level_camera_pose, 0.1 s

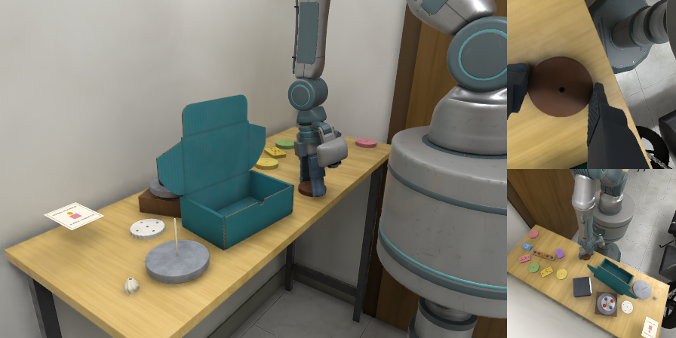R 167 417 902, 14 98 -10, 21 -13 -97, 72. Camera 434, 0 37 93, 100 -1 0
R542604475514598490521487403072

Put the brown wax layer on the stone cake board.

R542604475514598490521487403069
